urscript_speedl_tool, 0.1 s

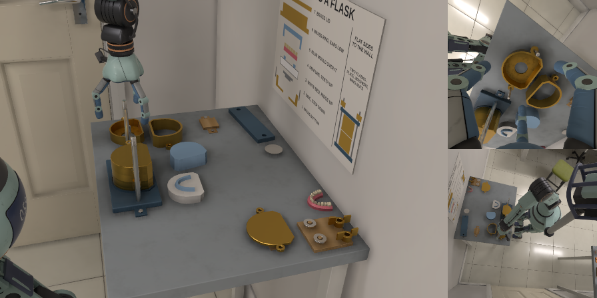R -226 530 1029, 0 100 0, 95 0 31, 116, tips 0 -66 147, 57 33 146, -57 33 146. Base. Camera 605, 1 53 85, 100 -3 0

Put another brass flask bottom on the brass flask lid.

speedl(in_tool([-0.003, 0.003, 0.052, 0.00, 0.00, 0.00]), a=5)
rq_move(50)
set_thumb([0.000, 0.031, 0.000])
set_index([-0.034, -0.020, -0.005])
set_middle([0.032, -0.019, -0.005])
set_base([0.000, 0.000, 0.00])
